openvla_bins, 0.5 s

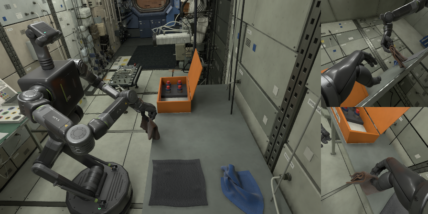R -66 71 1101, 7 83 55, 84 -35 42, 5, tips 13 37 123, 24 57 125, 6 58 125, -10 43 56, -22 42 51. L -146 13 1306, 68 66 -32, -23 61 76, 40, tips 15 -19 124, 24 -74 125, 6 -74 125, -10 -40 66, -21 -40 59. Base. Camera 797, -7 -83 -55

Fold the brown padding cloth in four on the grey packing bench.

108 131 124 132 180 161 1 128 129 128 128 127 128 128 127 128 128 128 128 128 128 128 127 128 128 128 128 128 106 128 128 128 128 128 128 128 128 128 128 128 128 128 128 128 128 128 128
